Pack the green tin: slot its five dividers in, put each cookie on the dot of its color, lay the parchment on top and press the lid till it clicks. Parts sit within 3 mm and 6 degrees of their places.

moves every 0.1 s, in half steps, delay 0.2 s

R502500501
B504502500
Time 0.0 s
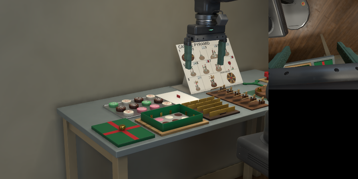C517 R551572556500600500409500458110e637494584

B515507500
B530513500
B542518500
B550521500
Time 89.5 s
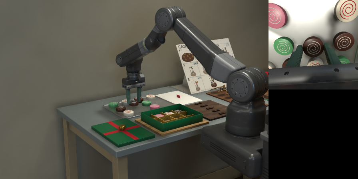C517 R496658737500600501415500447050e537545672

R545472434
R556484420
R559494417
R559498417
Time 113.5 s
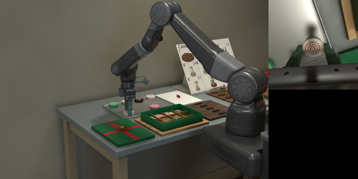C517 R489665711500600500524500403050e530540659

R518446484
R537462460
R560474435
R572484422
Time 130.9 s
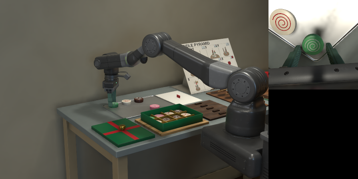C517 R468667743500600500478500402056e522576674

hold
R503498500502500501497
hold
R501498498500500500497
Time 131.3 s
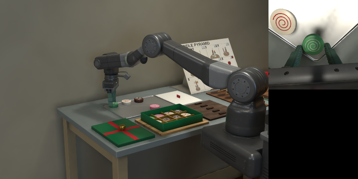C517 R468667743500600500478501402051e522576674

hold
hold
R504498498
hold
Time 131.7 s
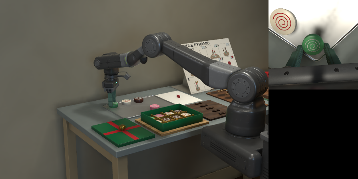C517 R468667743500600500478501402050e522576674

hold
hold
R503466500
R504436498
R511428493
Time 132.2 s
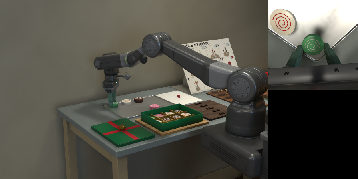C517 R468665743501600500478500402050e522575674

R525444484
R552460470
R580474454
R596486444
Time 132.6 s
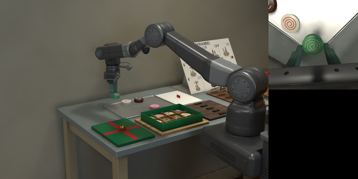C517 R473653740500600501478501403050e526559671

R597494442
R596500441
R597500442
R597498442
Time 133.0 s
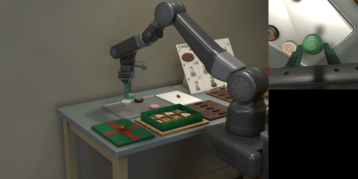C517 R494651728500600501478501402050e537539665

R597498442
R596498444
R596498444
R596498444
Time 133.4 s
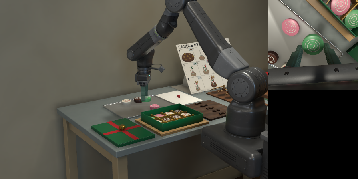C517 R512651717500600501478501402050e544528661

R596498441
R596498441
R595500442
R596500444
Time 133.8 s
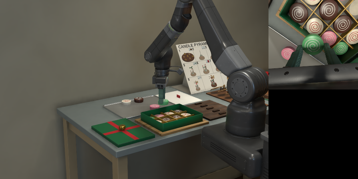C517 R535651703500600501478501402050e557516655

R595500445
R589502446
R580506451
R556512465
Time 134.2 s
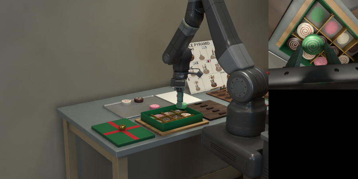C517 R552651693500600501478501402050e564511652

R532518479
R513526493
R504528498
R501518498
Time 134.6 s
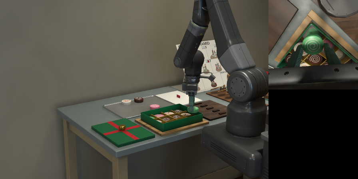C517 R563655687500600501478501403050e567511653

hold
hold
hold
hold
hold
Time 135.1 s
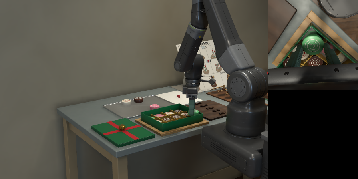C517 R563658687500600500478500402050e566512655

R498500499
hold
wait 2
R504504498
R507512498
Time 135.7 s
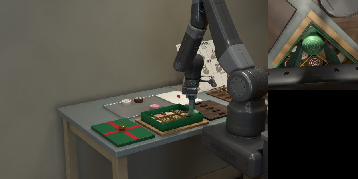C517 R562658687500600500478500402050e565512655

R507518498
R503520500
R501518498
R501512498500500500503
